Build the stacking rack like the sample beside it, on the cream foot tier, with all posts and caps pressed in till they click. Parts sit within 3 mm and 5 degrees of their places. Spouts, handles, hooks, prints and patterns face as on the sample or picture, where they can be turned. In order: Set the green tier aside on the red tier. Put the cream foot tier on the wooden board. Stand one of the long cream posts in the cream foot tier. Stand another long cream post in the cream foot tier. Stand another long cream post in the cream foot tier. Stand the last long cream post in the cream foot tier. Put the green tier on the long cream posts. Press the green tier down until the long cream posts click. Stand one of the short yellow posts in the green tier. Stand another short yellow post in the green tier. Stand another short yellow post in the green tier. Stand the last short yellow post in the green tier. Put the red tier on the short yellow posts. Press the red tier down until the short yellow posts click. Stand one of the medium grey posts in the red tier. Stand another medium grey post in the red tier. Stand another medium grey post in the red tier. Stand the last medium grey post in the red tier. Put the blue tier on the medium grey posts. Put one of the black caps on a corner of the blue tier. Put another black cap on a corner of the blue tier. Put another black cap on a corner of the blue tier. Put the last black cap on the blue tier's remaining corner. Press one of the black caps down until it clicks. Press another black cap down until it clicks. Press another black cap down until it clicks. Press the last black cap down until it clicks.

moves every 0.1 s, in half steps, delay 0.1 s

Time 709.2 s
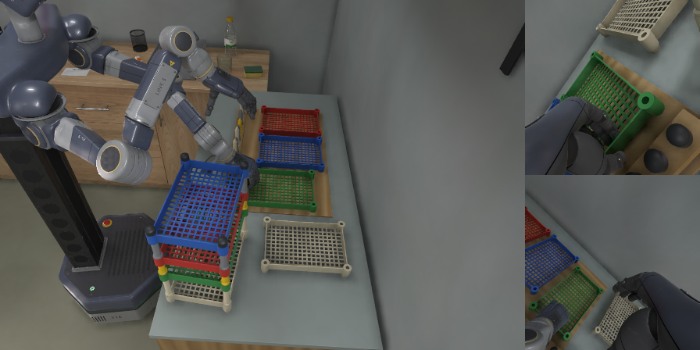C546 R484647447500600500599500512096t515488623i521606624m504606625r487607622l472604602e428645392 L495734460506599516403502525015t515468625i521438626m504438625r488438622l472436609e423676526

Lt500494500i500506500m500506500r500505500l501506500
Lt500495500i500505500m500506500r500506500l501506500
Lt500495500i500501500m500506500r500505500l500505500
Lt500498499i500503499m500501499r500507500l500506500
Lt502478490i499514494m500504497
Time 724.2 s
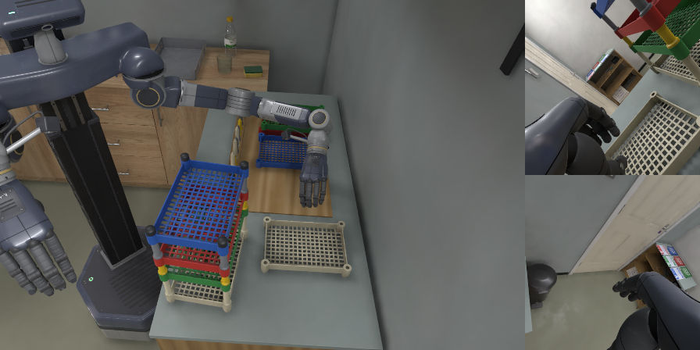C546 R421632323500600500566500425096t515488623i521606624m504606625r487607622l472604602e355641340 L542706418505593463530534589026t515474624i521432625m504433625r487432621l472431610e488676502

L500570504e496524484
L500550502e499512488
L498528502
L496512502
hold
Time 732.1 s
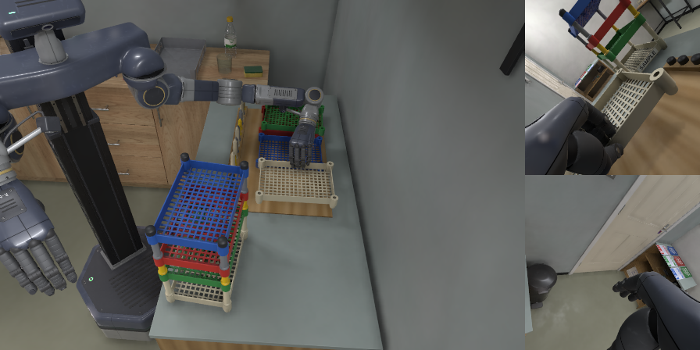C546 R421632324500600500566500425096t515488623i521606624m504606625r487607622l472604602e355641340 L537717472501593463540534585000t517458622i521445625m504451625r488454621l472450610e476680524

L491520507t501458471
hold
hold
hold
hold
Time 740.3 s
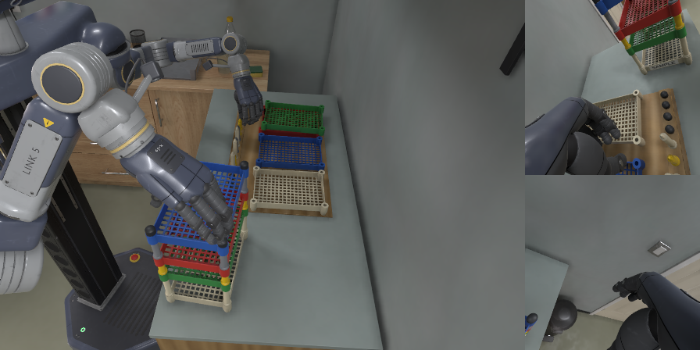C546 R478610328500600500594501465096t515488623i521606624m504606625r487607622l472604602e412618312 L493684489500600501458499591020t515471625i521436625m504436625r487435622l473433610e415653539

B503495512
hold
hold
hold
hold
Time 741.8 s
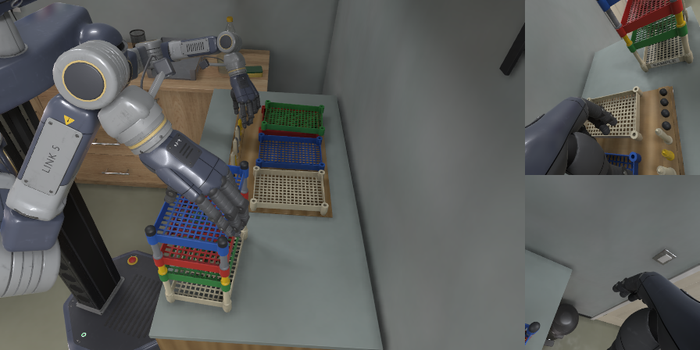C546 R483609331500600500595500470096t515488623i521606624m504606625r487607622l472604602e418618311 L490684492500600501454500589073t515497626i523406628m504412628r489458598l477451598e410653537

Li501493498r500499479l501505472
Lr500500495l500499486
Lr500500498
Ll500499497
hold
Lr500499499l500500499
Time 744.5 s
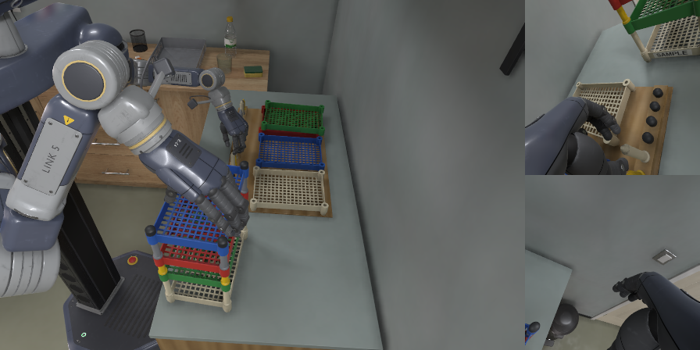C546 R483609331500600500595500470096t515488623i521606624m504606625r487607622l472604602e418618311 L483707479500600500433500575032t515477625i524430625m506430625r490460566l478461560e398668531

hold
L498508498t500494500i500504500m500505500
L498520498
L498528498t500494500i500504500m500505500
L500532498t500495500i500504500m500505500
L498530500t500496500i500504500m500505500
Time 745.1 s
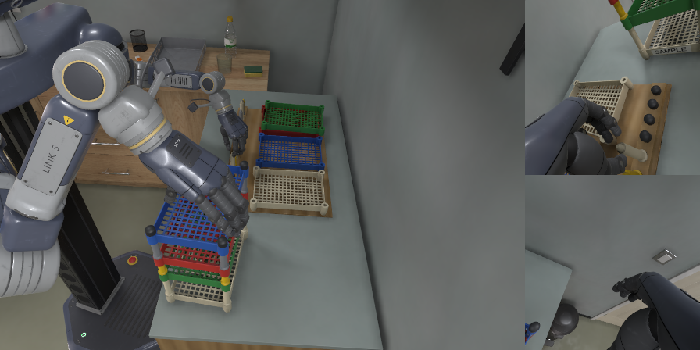C546 R483609331500600500595500470096t515488623i521606624m504606625r487607622l472604602e418618311 L483711479500600500434500575022t515471625i524433625m506435625r490460566l478461560e397670530

L498522500t500495500i500504500m500505500
L498510498t500495500i500504500m500505500
L498502500t500495500i500504500m500505500
Lt500500499i500504500m500500499
Li500505500m500500499
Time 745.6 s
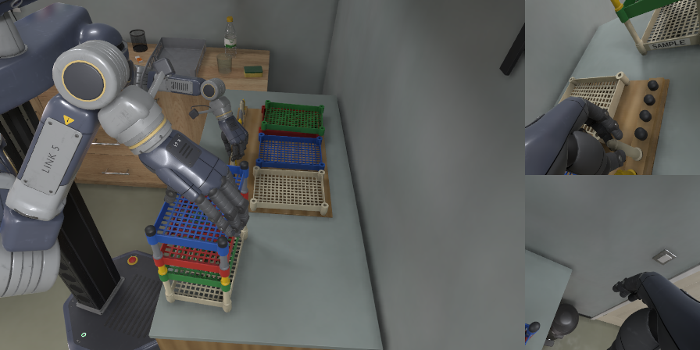C546 R483609331500600500595500470096t515488623i521606624m504606625r487607622l472604602e418618311 L483716479500600500433500575010t516466625i524440625m506441626r490460566l478461560e396672529

Li500505500
Lt500494499i499500500m500503500r500500499l501500499
L498496500t501489498i499500499m500504499r500500497l501500497
L498484500t501491498i499499499m500503499
L500470498i499503499m500504498r500500497l500500497
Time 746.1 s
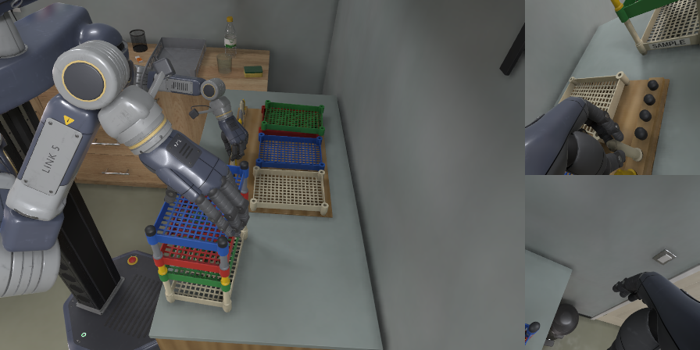C546 R483609331500600500595500470096t515488623i521606624m504606625r487607622l472604602e418618311 L483716479500600500433500575009t515465624i524441626m506441626r490460565l479461559e396672529

L504448496t500493498m500505498r500500497l500500498e520474516
L513432491i499505499r500500497l501500498e536466520
L534440478500498500500t500492498m499506498r500500497l501499498e562470516
L555454464498494500500r500500497l501499498e581478506
L559470464500484500500m500505498l500500498e574484498
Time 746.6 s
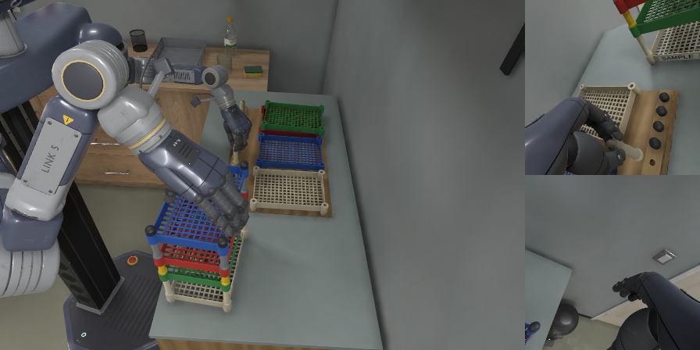C546 R483609331500600500595500470096t515488623i521606624m504606625r487607622l472604602e418618311 L486704478500600500433500574009t516465624i523441626m507441626r490460561l479461555e404666532

L555482468500474500500r500499498l500500498e563490491
L564486461500470498500e575490484
L579486452500470498500e594486474
L589486447500470498500t500489497i500504498m499505497r499499499l500499499e601484463
L591488444500470500500t500488496i499505498m499506497e600482453
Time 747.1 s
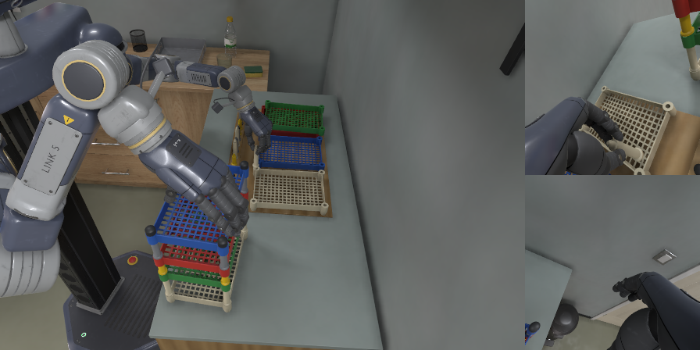C546 R483609331500600500595500470096t515488623i521606624m504606625r487607622l472604602e418618311 L506697466500600500418500558008t516465625i523441626m507442626r491459558l479460552e426662530

L593488444500472500500r500499499l500499499e597480446
L591488444500472498500r500499499l500499499e590478438
L589488447500472498500e584474433
L589488447500472498500e579472425
L587490449500470498500e574472418
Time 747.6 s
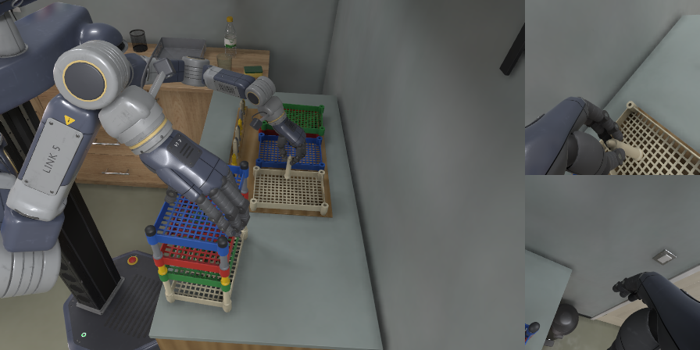C546 R484609331500600500595500470096t515488623i521606624m504606625r487607622l472604602e418618311 L532694451499600500406499534008t516464624i523441625m506442625r490458556l478458551e452655515

L584492453502468498500e563474413
L565496463502470498500t499490497r500499499e548478423
L547502471500476498500
L548512475500486498500
L551524473
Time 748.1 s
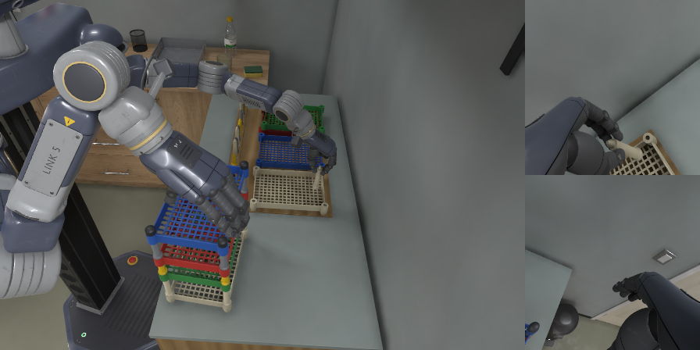C546 R484610331500600500595500470096t515488623i521606624m504606625r487607622l472604602e418618311 L553693439500600500400500507008t516464624i523441625m506442625r490457556l478458551e467649494

L536528480
L515528490
L502516500
hold
L496498502
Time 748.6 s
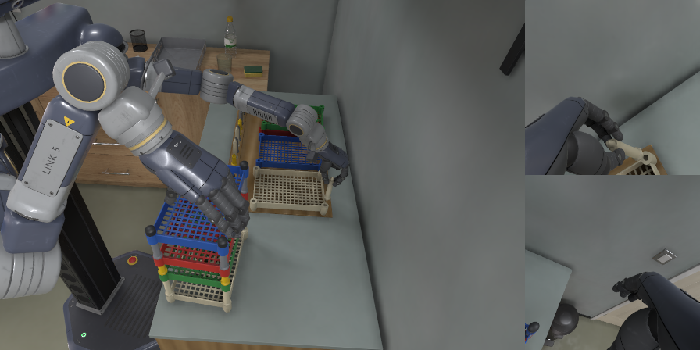C546 R484609331500600500595500470096t515488623i521606624m504606625r487607622l472604602e418618311 L561700434500600500400500505008t516464624i523441625m506442625r490457556l478458551e471650483

hold
L498502500
L498514498
L496524498
L496530500
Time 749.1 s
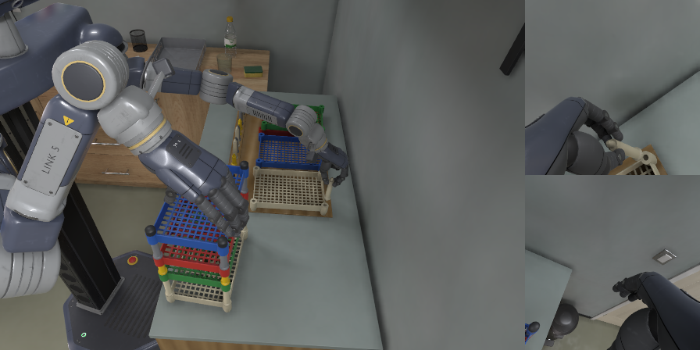C546 R483609331500600500595500470096t515488623i521606624m504606625r487607622l472604602e418618311 L561701434500600500400500505008t516464624i523441625m506442625r490457556l478458551e471650483

L496530500
L496526500
L496518500e501500492
L496510500
hold
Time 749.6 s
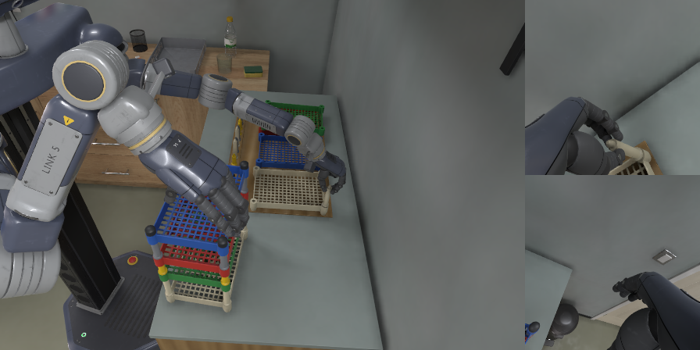C546 R483609331500600500595500470096t515488623i521606624m504606625r487607622l472604602e418618311 L561709434500600500400500505008t516464624i523441625m506442625r490457556l478458551e470653482

Lt498490497m500507497
hold
Lt499492498i500504499m500505498
Lt500497499i500501499m500502499
Lt501500500i500499500m500499500
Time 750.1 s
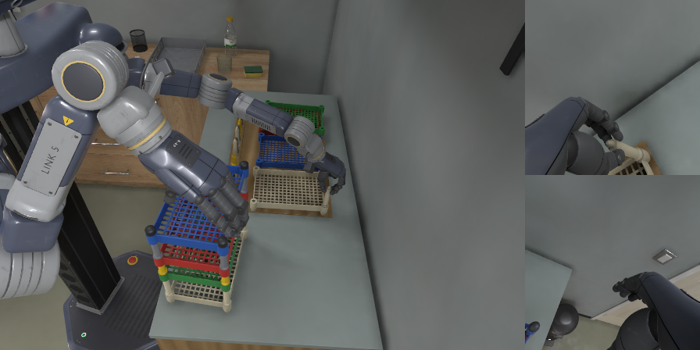C546 R483609331500600500595500470096t515488623i521606624m504606625r487607622l472604602e418618311 L561709434500600500400500505008t515465625i523442625m506442625r490457556l478458551e470653482

Lt500502500i500497500m500498500
Lt500503500i500496500m500497500
Lt500504500i500495500m500496500
Lt500510500i500491500m500490500r500502504l500501504
Ll500501503
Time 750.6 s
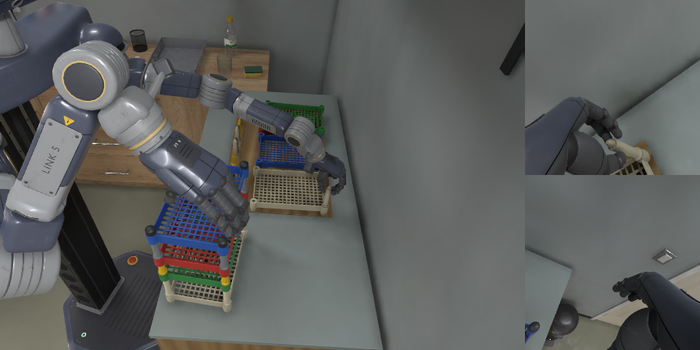C546 R483609331500600500595500470096t515488623i521606624m504606625r487607622l472604602e418618311 L561709434500600500400500505017t515469625i524436625m506437625r490457556l478458551e470653482

Lr500502507l501502506
Ll500500503
Lr500500504l500500503
Lr500500502l500500502
Lr500500502
Lr500500502
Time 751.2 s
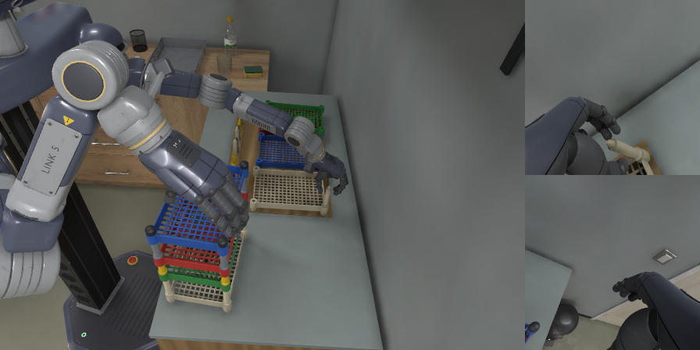C546 R483609331500600500595500470096t515488623i521606624m504606625r487607622l472604602e418618311 L561709434500600500400500505032t515477625i524430625m506430625r490460564l478460558e470653482

L498496500l500500501
L498492500
L498488500
L496480500l501501501
L496468502
L494450505
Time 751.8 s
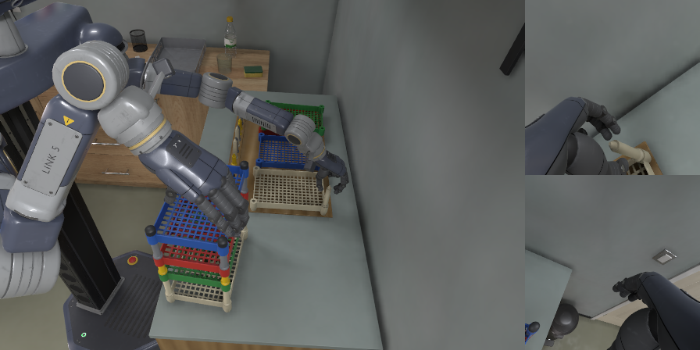C546 R483609331500600500595500470096t515488623i521606624m504606625r487607622l472604602e418618311 L561708434500600500400500505032t515477625i524430625m506430625r490459566l478460559e470652482

L489438507
L468444523
L448458542e483496564
L443476548500510500500e473506571
L443490548500520502500e467512568
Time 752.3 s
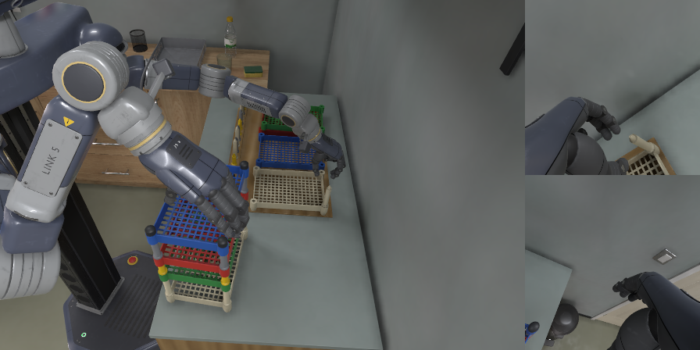C546 R483610331500600500595500470096t515488623i521606624m504606625r487607622l472604602e418618311 L555694439501600500400501505032t515477625i524430625m506430625r490460566l479461560e468649493

L435500553500526502500e455520573
L426504560500526500500e442524578
L418506565500524502500e432526577
L416506567500522502500e427524570
L418508567500522502500e422524562
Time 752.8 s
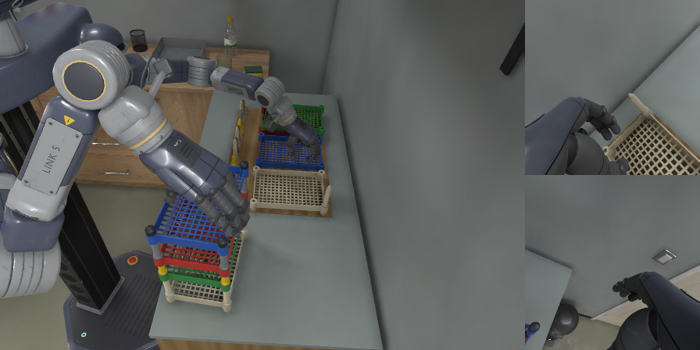C546 R483609331500600500595500470096t515488623i521606624m504606625r487607622l472604602e418618311 L536693454501600500404501527032t515477625i524430625m506430625r490460566l479461560e453655514

L418508567500522502500e417522555
L418508567500522502500e415520549
L418508567500522500500e412518541
L418508567500520500500e409516534
L418508567500522502500e410510527
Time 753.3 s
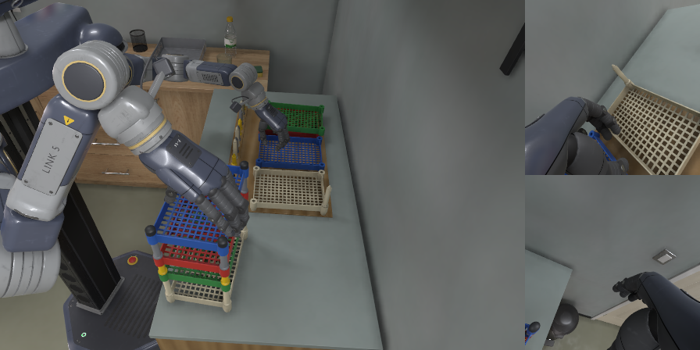C546 R483609331500600500595500470096t515488623i521606624m504606625r487607622l472604602e418618311 L514695472501600500411501546032t515477625i524430625m506430625r490460566l479461560e428661529

L420508565500526502500
L424510560500528502500
L437512551500524502500
L450514539500518502500
L463516530500510502500
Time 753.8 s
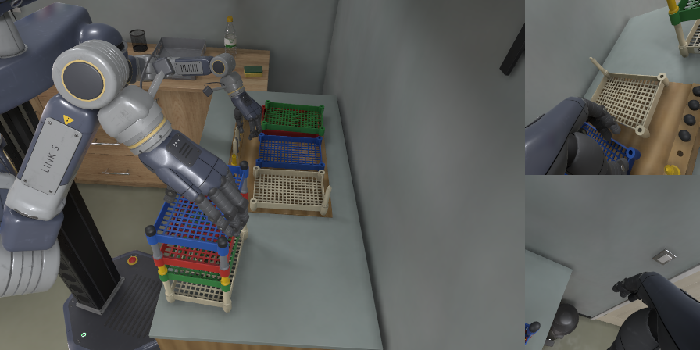C546 R483609331500600500595500470096t515488623i521606624m504606625r487607622l472604602e418618311 L494698489501600500424500565032t515477625i524430625m506430625r490460566l479461560e404665533

L474516521
L478516516
L482512516502502498500e487566455
L480516516500500500500e503616411
L481524512e507596417
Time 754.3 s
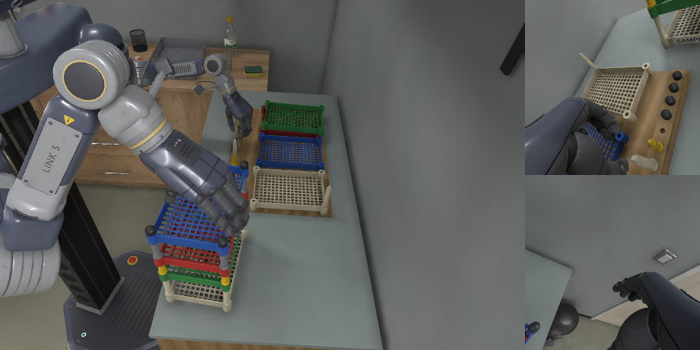C546 R483609331500600500595500470096t515488623i521606624m504606625r487607622l472604602e418618311 L486702495501600501427500569032t515477625i524430625m506430625r490460566l479461560e396673528

L487526507e505552447
L494514503e504520477
hold
hold
hold
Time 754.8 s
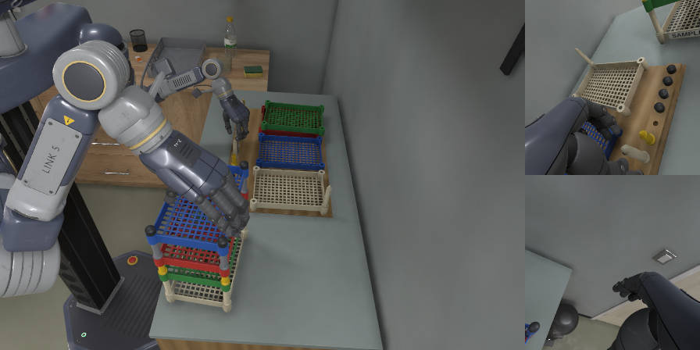C546 R483609331500600500595500470096t515488623i521606624m504606625r487607622l472604602e418618311 L484707497500600500427500568032t515477625i524430625m506430625r490460566l479461560e397687515

L498510500t500494500i500504500m500505500
L498520500e502518480
L498530500t500494500i500504500m500505500e504528463
L498534498t500495500i500504500m500505500e504530459
L498530498t500495500i500504500m500505500e502522466
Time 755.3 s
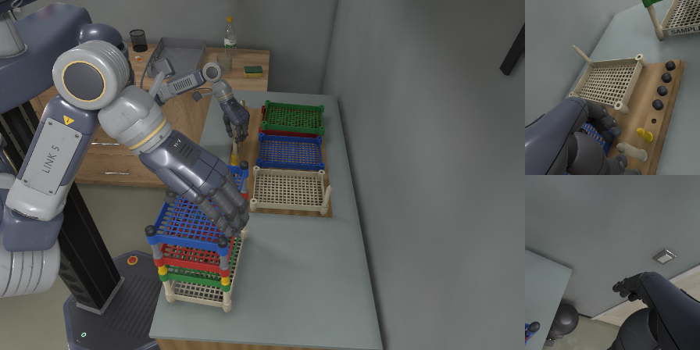C546 R483609331500600500595500470096t515488623i521606624m504606625r487607622l472604602e418618311 L484711497500600500427500568022t515471625i524434625m506434625r490460566l479461560e397690511

L498522500t500495500i500504500m500505500e503516476
L498512500t500495500i500504500m500505500
Lt500495500i500504500m500505500
Lt500499500i500505500m501503500
Lt500497499i500501500m500501499
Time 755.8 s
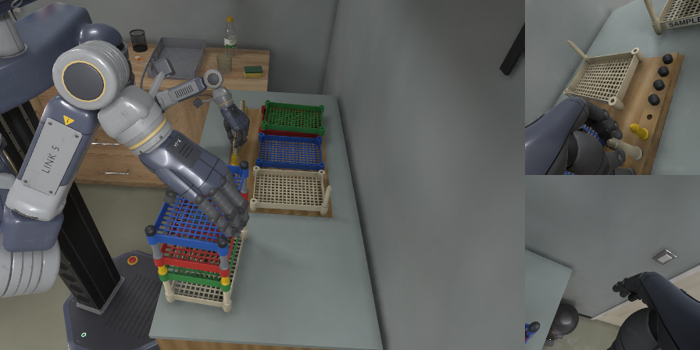C546 R483609331500600500595500470096t515488623i521606624m504606625r487607622l472604602e418618311 L484716497500600500427500568010t515465625i524439625m506441626r490460566l479461560e397694505

Lt500492497i499502499m500503498r500500499l500500499
Lt501487495i499503498m500505497r500500497l500500497
L498496500t501487496i499505498l501500497
L498486500r500500497e510502497
L498472498t501489497m499506498r500500497l501499497e517504492
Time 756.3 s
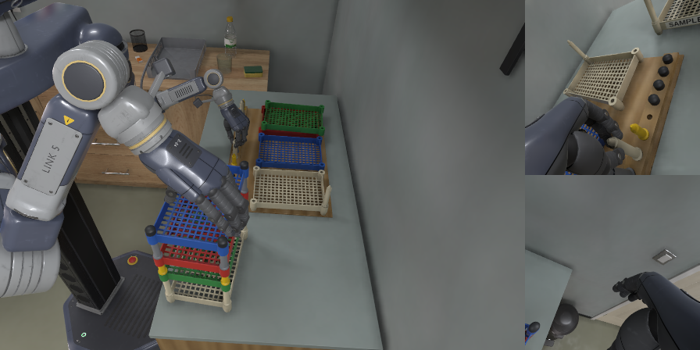C546 R483609331500600500595500470096t515488623i521606624m504606625r487607622l472604602e418618311 L484716497500600500427500568008t516463624i524440625m507442625r490460564l479461557e397694505

L502452498e530500499
L510438497i499506498r500500497l500500498e538488518
L531442489r500500497l500500498
L552452482500498500500
L556468482500488500500r500499497l500499498
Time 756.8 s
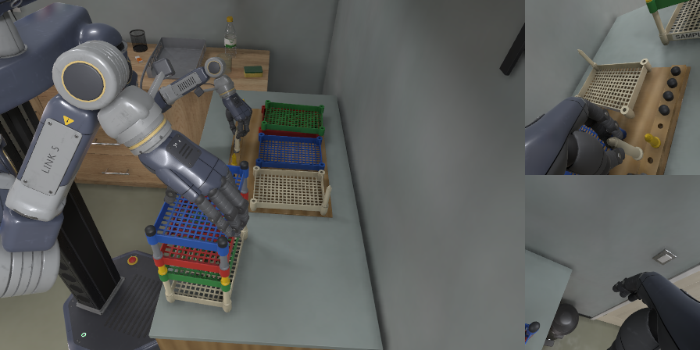C546 R483609331500600500595500470096t515488623i521606624m504606625r487607622l472604602e418618311 L487704496500600500427500568007t516463624i524440625m506443625r491460560l479461554e406692508

L554480482500478498500
L566486477500472498500
L581486471500472500500r499499499l500499499
L591488468500474500500e569468505
L595488468502474498500e572466501
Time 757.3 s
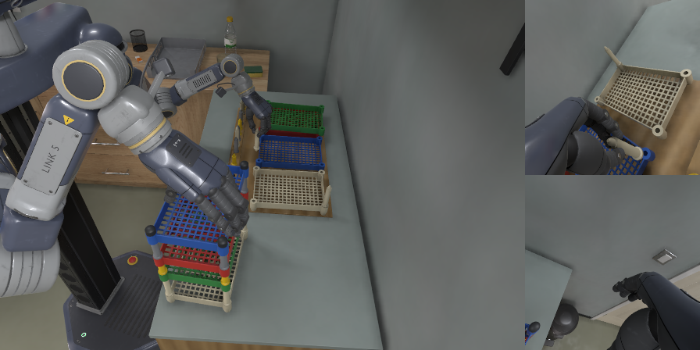C546 R483609331500600500595500470096t515488623i521606624m504606625r487607622l472604602e418618311 L507698490499600500415499553007t516463624i524440625m506443625r490459557l479459552e421686512

L595488470502474498500r500498499e574466492
L593488470500474498500e575464484
L593488468500476498500e574460478
L593488468500474498500e575458470
L591488470502472498500e571456465
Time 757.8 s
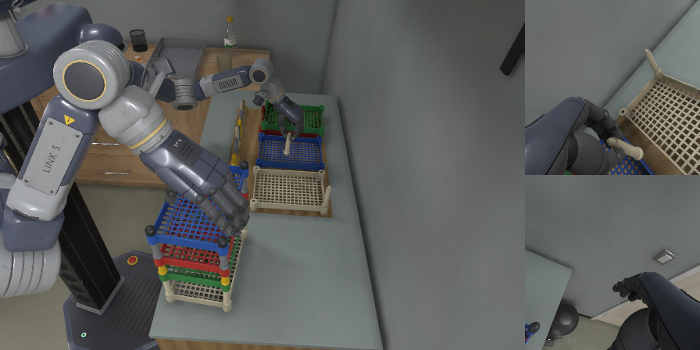C546 R483609331500600500595500470096t515488623i521606624m504606625r487607622l472604602e418618311 L534695482499600500405499531007t516463624i524440625m506443625r490457556l478459551e441675510

L584492473502472498500e566456461
L566496479500474498500
L549502485500478498500
L547512487502486498500
L549522485
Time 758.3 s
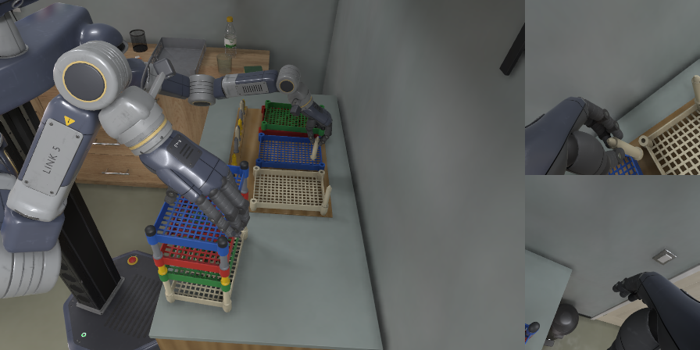C546 R484609331500600500595500470096t515488623i521606624m504606625r487607622l472604602e418618311 L555694475499600500400499507007t516463624i524440625m506443625r490457556l478459551e457665501

L533528489
L514526495
L502514500
hold
hold
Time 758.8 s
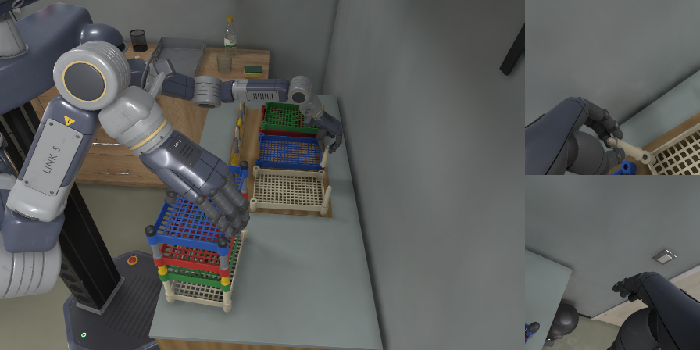C546 R484609331500600500595500470096t515488623i521606624m504606625r487607622l472604602e418618311 L563700473500600501400500505007t516463624i524440625m506443625r490457556l478459551e462662494

hold
L498512500
L498526502
L498532502
L498530500
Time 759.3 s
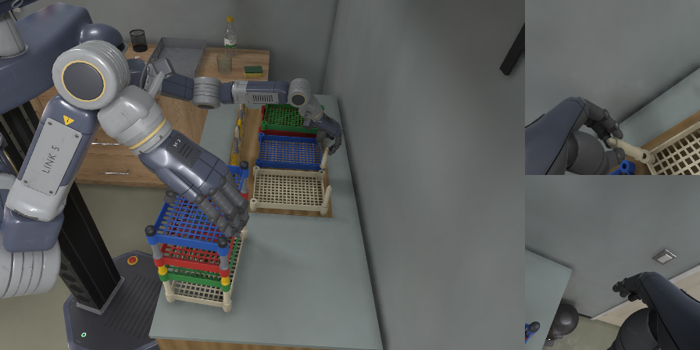C546 R483609331500600500595500470096t515488623i521606624m504606625r487607622l472604602e418618311 L563703473500600500400500505007t516463624i524440625m506443625r490457556l478459551e461664494

L498524500
L496518500
L496508500
hold
hold
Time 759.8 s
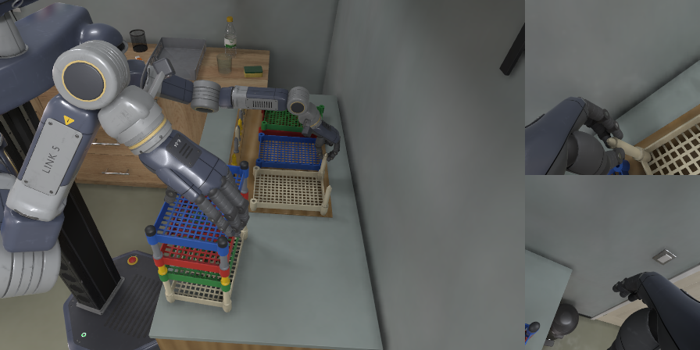C546 R483609331500600500595500470096t515488623i521606624m504606625r487607622l472604602e418618311 L563709473500600501400500505007t516463624i524440625m506443625r490457556l478459551e461666493

Lt500492497i499505498m500503498
Lt500497499i500502499m500501499
Lt500501500i500499500m500499500
Lt500502500i500498500m500498500
Lt500503500i500496500m500497500
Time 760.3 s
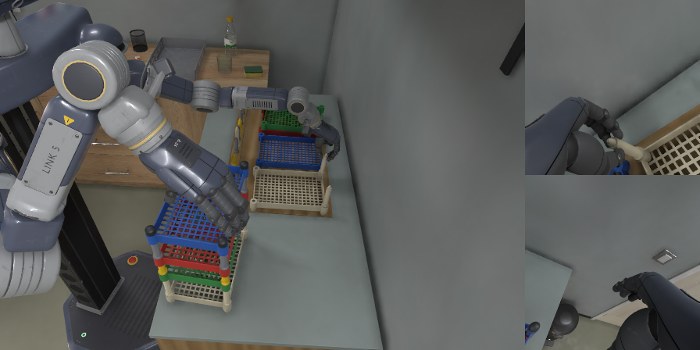C546 R483609331500600500595500470096t515488623i521606624m504606625r487607622l472604602e418618311 L563709473500600501400500505008t515464624i525439625m506442625r490457556l478459551e461666493

Lt500504500i500496500m500496500
Lt500511500i500490500m500489500r500502504l500500503
Li499494500r500501503l500501503
Lr500502507l501502506
Lr500501504l500501504
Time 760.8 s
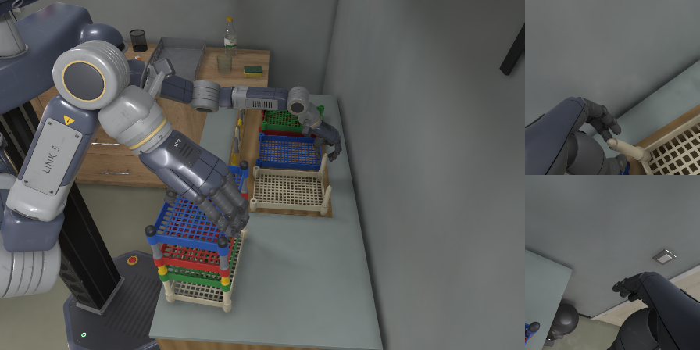C546 R483609331500600500595500470096t515488623i521606624m504606625r487607622l472604602e418618311 L563709473500600501400500505025t515472625i524431625m506434625r490458558l478459552e461666493

Lr500500504l500500503
Lm501500500r500500502l500500502
Lr500500502l501501502
L498494500l500500501
L498488500r500501502l500500501
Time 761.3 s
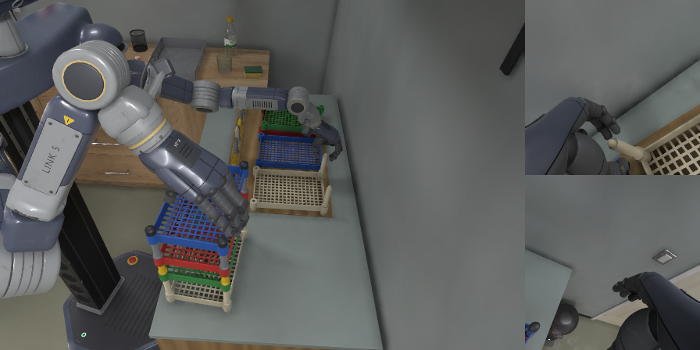C546 R483609331500600500595500470096t515488623i521606624m504606625r487607622l472604602e418618311 L563709473500600501400500505032t515477624i524430625m506430625r490459564l478461558e461666493

L498476498
L496464500
L492446503
L483434508e502480520
L458442520500502500500e484496538
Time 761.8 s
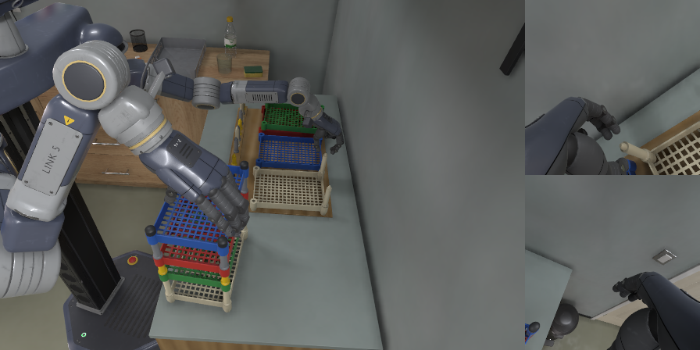C546 R483609331500600500595500470096t515488623i521606624m504606625r487607622l472604602e418618311 L562699474500600501400500505032t515477624i524430625m507430625r490460566l478461559e461664494

L433462535500506500500
L420484542498516500500
L414496547498524502500
L409504552500524502500
L405508552500522500500e426540540
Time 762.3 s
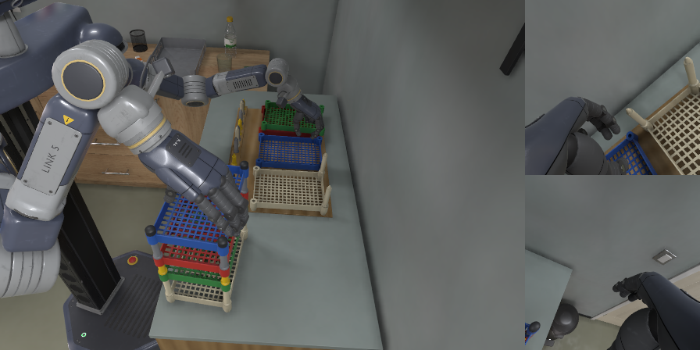C546 R483609331500600500595500470096t515488623i521606624m504606625r487607622l472604602e418618311 L543693484501600500402501518032t515477624i524430625m507430625r490460566l478461559e449670507

L401510553500520500500e423536534
L399510553500520502500e424536524
L401510553498520502500e425534518
L401510555498520502500e427530512
L401510555500520502500e428526505
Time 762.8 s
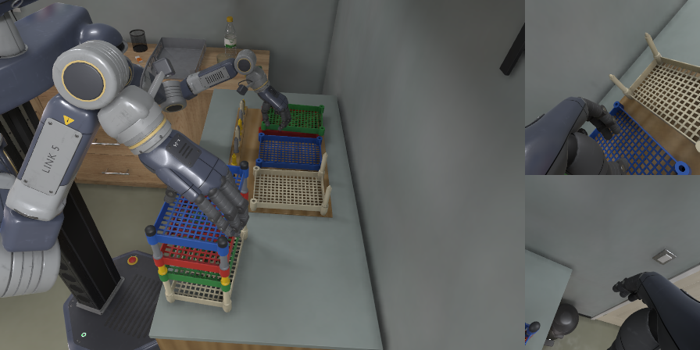C546 R483609331500600500595500470096t515488623i521606624m504606625r487607622l472604602e418618311 L516695499501600500407501536032t515477624i524430625m507430625r490460566l478461559e427681515

L403510552500522502500e432522501
L412512547500524502500e442516500
L422518542500524502500
L428530538498516502500
L437538533498506500500e466534461
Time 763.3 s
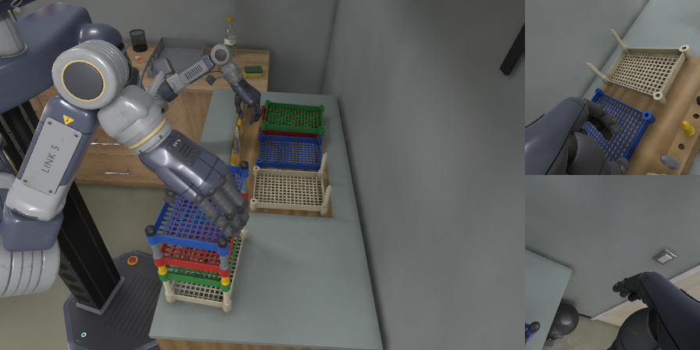C546 R483609331500600500595500470096t515488623i521606624m504606625r487607622l472604602e418618311 L494698510501600501415500552032t515477624i524430625m507430625r490460566l478461559e409687514

L458536522e487534453
L481530508e502524464
L494518501e504512481
hold
hold
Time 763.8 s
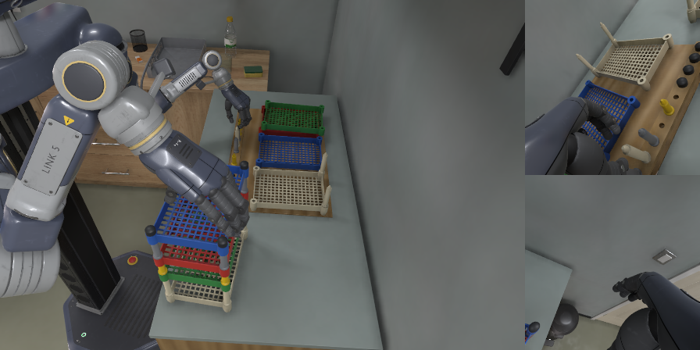C546 R484609331500600500595500470096t515488623i521606624m504606625r487607622l472604602e418618311 L485707515501600500416501555032t515477624i524430625m507430625r490460566l478461559e405694505

hold
L496508500t500495500i500504500m500505500
L496520498
L496530498t500495500i500504500m500505500e500512478
L498534500t500496500i500504500m500505500e505514471
L498528500t500496500i500504500m500505500e504512477
